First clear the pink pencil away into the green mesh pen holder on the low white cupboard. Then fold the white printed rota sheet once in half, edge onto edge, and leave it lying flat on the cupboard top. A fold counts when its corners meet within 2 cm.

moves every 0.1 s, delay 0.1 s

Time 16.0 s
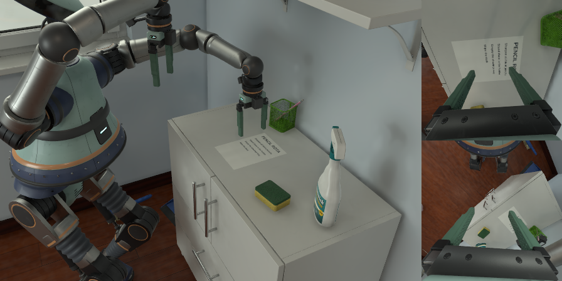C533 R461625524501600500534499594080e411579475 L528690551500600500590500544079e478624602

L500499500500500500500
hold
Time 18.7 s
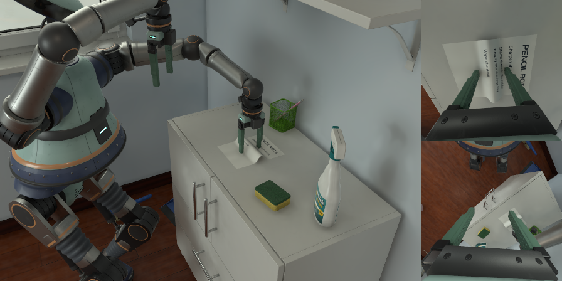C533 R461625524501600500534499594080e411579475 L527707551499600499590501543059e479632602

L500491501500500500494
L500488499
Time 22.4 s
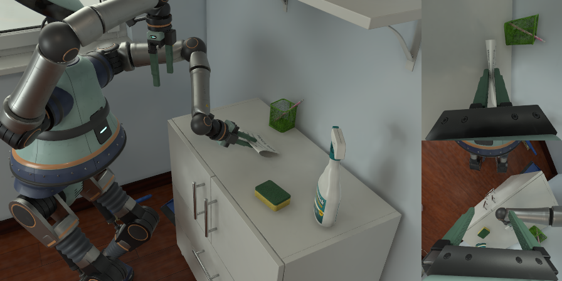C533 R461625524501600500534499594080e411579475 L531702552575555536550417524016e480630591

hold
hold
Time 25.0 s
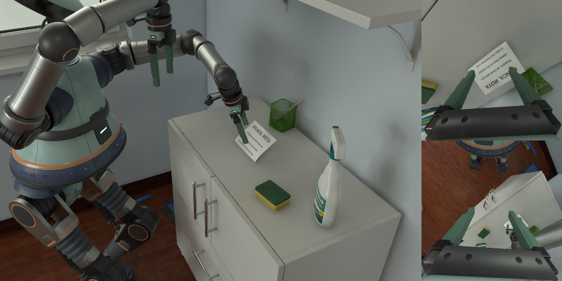C533 R461625524501600500534499594080e411579475 L523689549527595513503486599079e478630607

L500502500492484507500
L499502500492484507500e500502501
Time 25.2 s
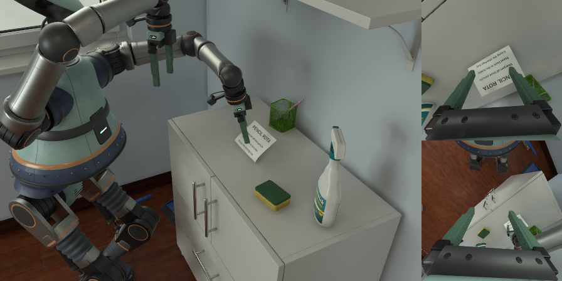C533 R461625524501600500534499594080e411579475 L523690549522597511494490599079e478630607

L499503500492484508500
L500503501493484508500
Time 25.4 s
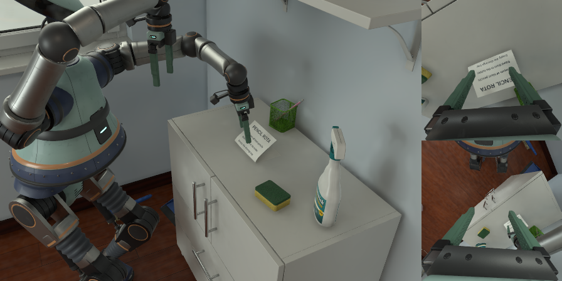C533 R461625524501600500534499594080e411579475 L523690549515599507483495598079e478631607

L500503500494484508500
L500502499495486507500
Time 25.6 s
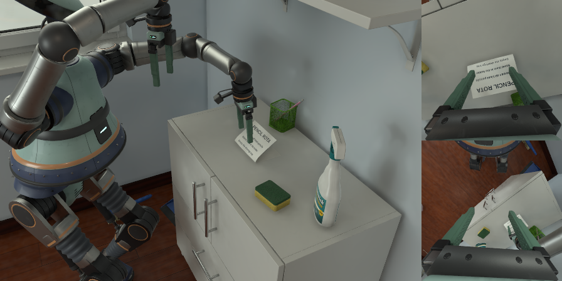C533 R461625524501600500534499594080e411579475 L523691549506600503468499595079e479633606

L499502500497488506500
L500501500498493504500
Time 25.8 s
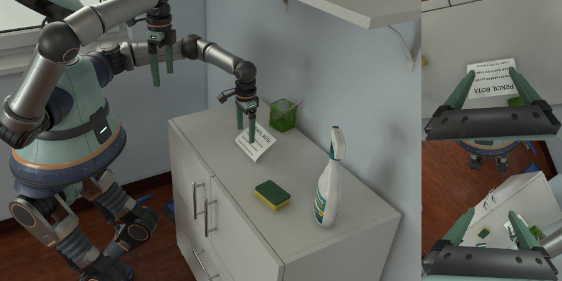C533 R461625524501600500534499594080e411579475 L523691549501600501459500591079e479633606

hold
hold
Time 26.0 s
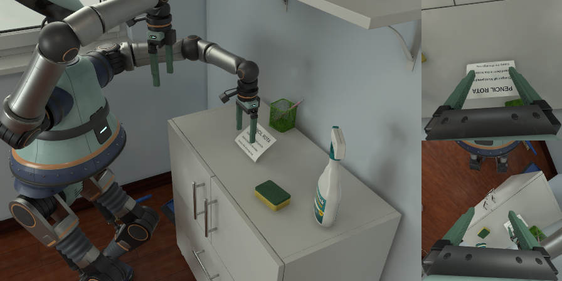C533 R461625524501600500534499594080e411579475 L523691549500600500457500590079e479634605

hold
L503509492500499499500
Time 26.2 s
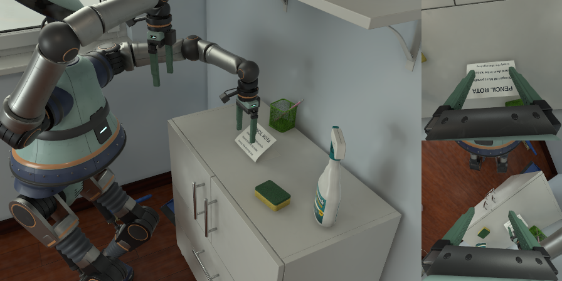C533 R461625524501600500534499594080e411579475 L523691549500600500458500591079e479634605

L507518484
L508525482501498500500
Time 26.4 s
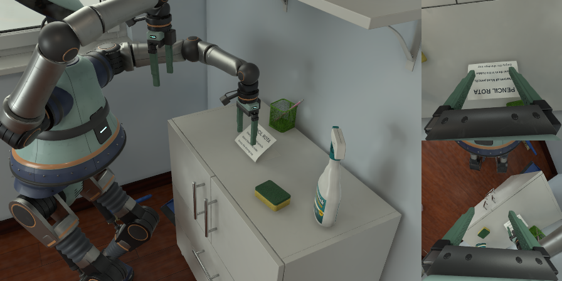C533 R461625524501600500534499594080e411579475 L524694546500600500457500590079e479634604

L507527485
L504526491500499500500e502509486
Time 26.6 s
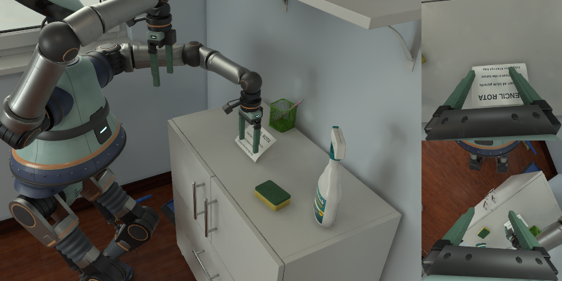C533 R461625524501600500534499594080e411579475 L526701542500600501455499589079e480639597

L502522497
L501516500
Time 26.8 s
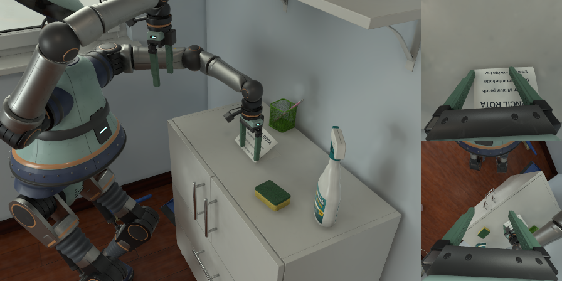C533 R461625524501600500534499594080e411579475 L526706541500600500455500589079e480640595

L500511500
L500506500
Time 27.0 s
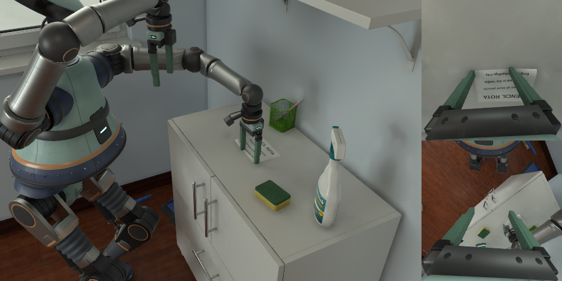C533 R461625524501600500534499594080e411579475 L526707541500600500455500589079e480641595

L500505500
L500496500
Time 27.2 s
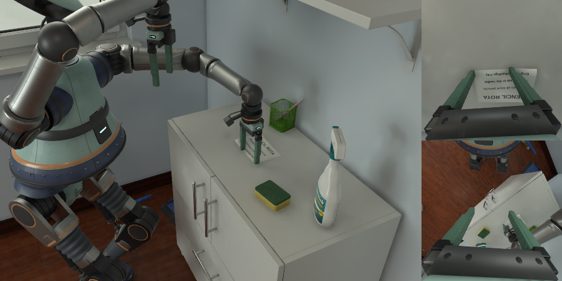C533 R460625524501600500534499594080e411579475 L526707541500600500455500589079e480641595

L498486503
L491483517
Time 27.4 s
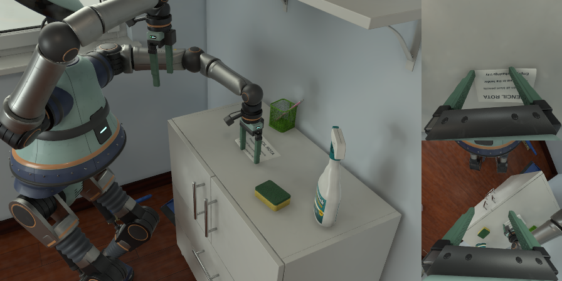C533 R461626524500600500534499594080e411579475 L526705541500600500455500589079e480640596

L484490530
L488504524
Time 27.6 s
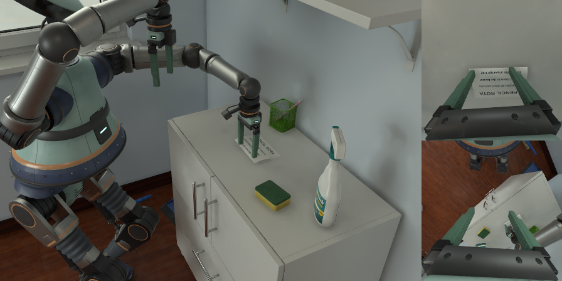C533 R461625524501600500534499594080e411579475 L524703546500600500455500589079e480639600

L494515511
L497517503
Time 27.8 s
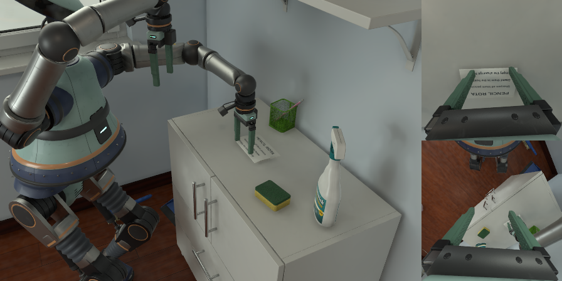C533 R461625524501600500534499594080e411579475 L521704550500600500455500589079e479639607

L499512502
L500506500
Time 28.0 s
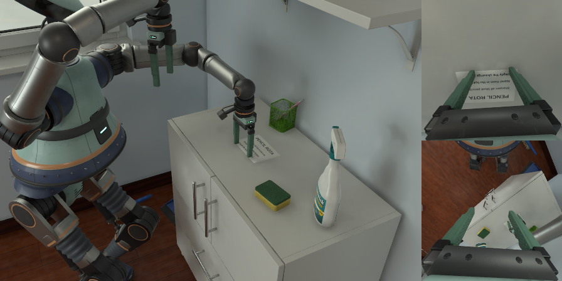C533 R461625524501600500534499594080e411579475 L521707550500600500455500589079e478641608

L500506501
L500506501
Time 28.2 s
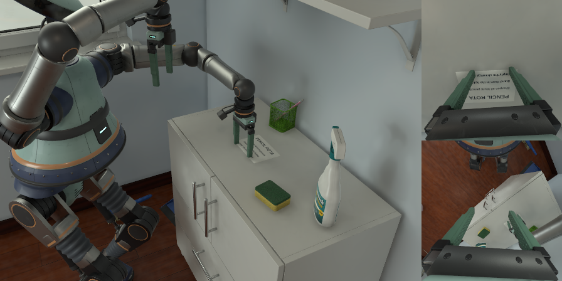C533 R460625524501600500534499594080e411579475 L521707550500600500455500589079e478641608

hold
L500504501
L500493501e500493501
L499480501
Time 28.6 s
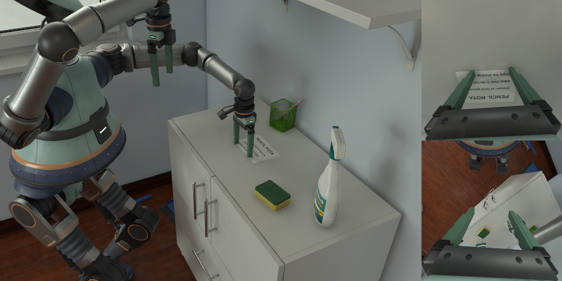C533 R461625524501600500534499594080e411579475 L521707551500600500455500589079e478640608

L497465500499500499500
L492459502499500498500
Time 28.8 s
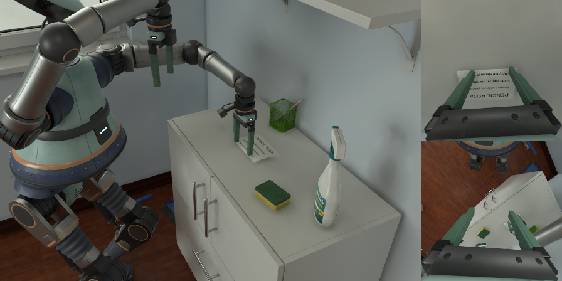C533 R461625524501600500534499594080e411579475 L521702551500600500455500589079e478637609

L485460505499500496500
L478464507498500494500
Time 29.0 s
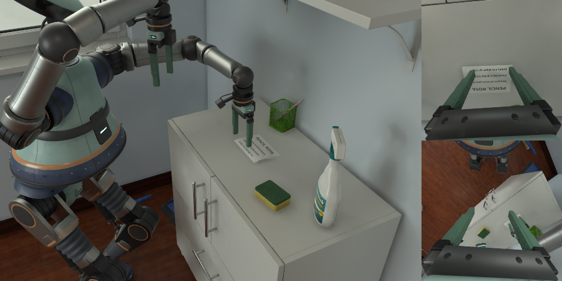C533 R461625524501600500534499594080e411579475 L519692552503600499455502589079e477633613

L473467508497500492500e487486531
L471471509497500492500e486487529
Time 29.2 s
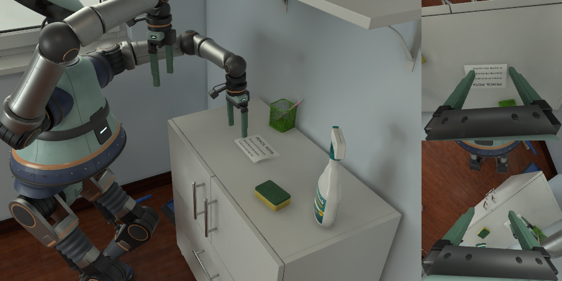C533 R461625524501600500534499594080e411579475 L515687553507600498455505589079e476632617

L475476508497500494500e487490524
L481481507498500495500
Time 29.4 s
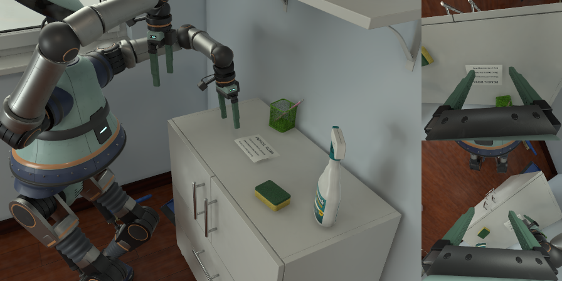C533 R461625524501600500534499594080e411579475 L507679556515599495456511589079e471628626

L489490504
hold
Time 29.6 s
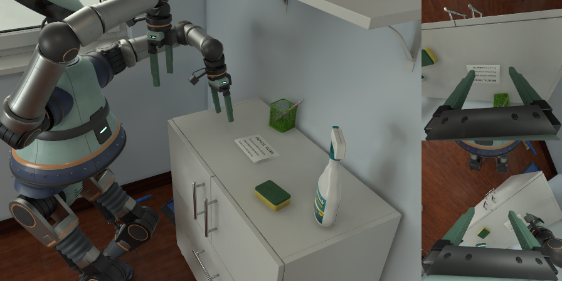C533 R461625524501600500534499594080e411579475 L504676557518598494456514589079e470627628

L500500499
hold
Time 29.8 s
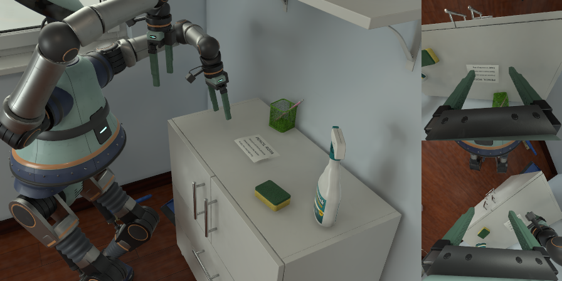C533 R461625524501600500534499594080e411579475 L503675557518598494456514589079e470627628

L500500500
hold
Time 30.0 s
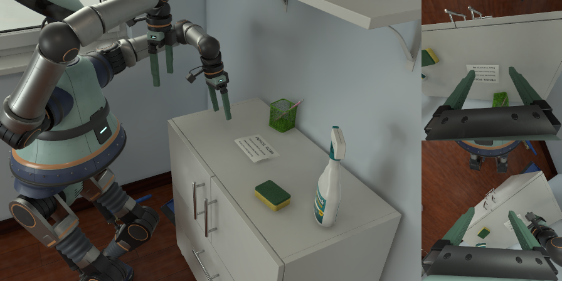C533 R461625524501600500534499594080e411579475 L503675557518598494456514589079e470627628

hold
hold
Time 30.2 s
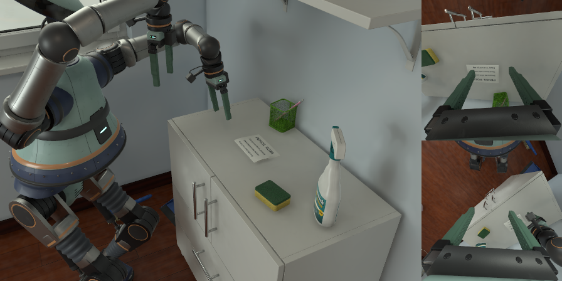C533 R461625524501600500534499594080e411579475 L503675557518598494456513589079e470627628

hold
hold
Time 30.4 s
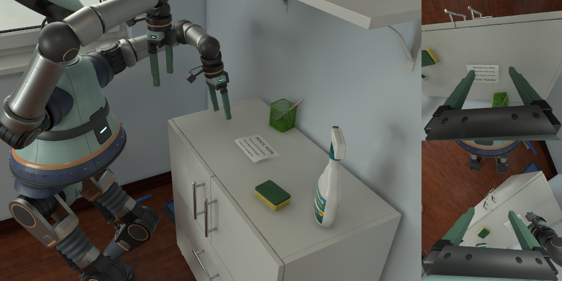C533 R461625524501600500534499594080e411579475 L503675557518598494456513589079e470627628

hold
hold
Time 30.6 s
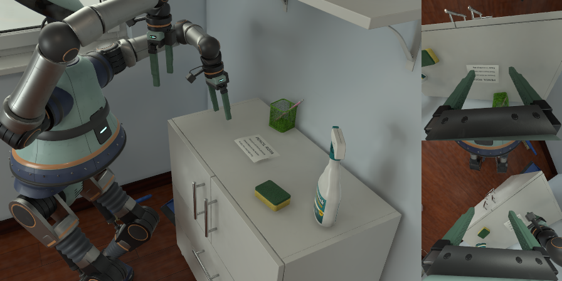C533 R461625524501600500534499594080e411579475 L503675557518598494456513589079e470627628

done
